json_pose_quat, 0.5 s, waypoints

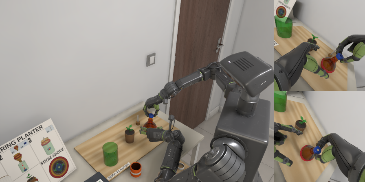R 501 -232 131, 0 -1 -100, 97 26 0, 25, tips 15 25 124, 23 66 125, 6 64 124, -10 43 56, -22 42 51. L 462 -153 96, 47 -74 -48, -84 -55 2, 96, tips 15 12 123, 23 -106 124, 6 -106 125, -10 -41 67, -21 -39 60. Base. Camera 58 805 982, 40 -76 -52, -88 -47 1
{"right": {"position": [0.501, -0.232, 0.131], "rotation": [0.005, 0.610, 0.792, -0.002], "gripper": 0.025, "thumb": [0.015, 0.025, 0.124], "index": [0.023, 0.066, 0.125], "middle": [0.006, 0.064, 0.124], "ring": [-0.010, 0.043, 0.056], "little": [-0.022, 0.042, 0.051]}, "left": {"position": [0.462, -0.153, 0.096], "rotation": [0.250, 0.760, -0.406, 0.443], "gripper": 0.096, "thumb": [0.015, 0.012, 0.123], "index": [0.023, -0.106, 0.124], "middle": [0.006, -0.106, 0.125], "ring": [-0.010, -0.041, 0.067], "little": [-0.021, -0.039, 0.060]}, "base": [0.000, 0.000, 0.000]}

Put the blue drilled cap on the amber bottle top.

{"right": {"position": [0.502, -0.231, 0.131], "gripper": 0.010, "thumb": [0.016, 0.035, 0.122], "index": [0.023, 0.062, 0.124], "middle": [0.006, 0.060, 0.123], "little": [-0.021, 0.041, 0.052]}, "left": {"position": [0.462, -0.168, 0.065], "rotation": [0.263, 0.745, -0.417, 0.449]}}
